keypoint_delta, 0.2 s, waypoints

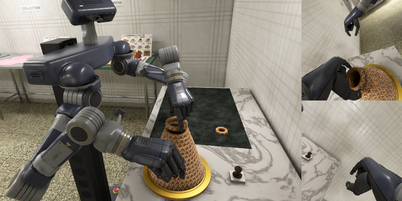R 34 375 360, 42 90 -9, 88 -43 -18, 12, tips 15 28 124, 15 67 126, 7 43 74, -10 40 66, -22 39 59. L 71 380 613, 0 100 0, -25 0 97, 50, tips 15 -1 124, 15 -89 126, 7 -43 69, -10 -41 61, -21 -40 55. Base. Camera 617, -2 43 90, 100 5 0

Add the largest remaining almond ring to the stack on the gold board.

R500500500504498499496502501t500500500i500500500m500499499r500500500l501501499 L499510498503499486496499515t500495500i500505500m500500501r500500501l500500500 B500500500
